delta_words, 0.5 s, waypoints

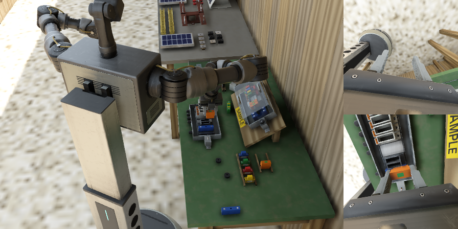R 134 1209 1430, 0 99 13, 100 0 4, 44. L -425 1104 1642, 0 100 0, 57 0 82, 59. Base. Camera 1329, -3 65 76, 100 5 0

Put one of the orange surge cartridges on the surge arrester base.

R left 25 down 21 away 22 tipaway 0 close 9 L right 0 B500500500
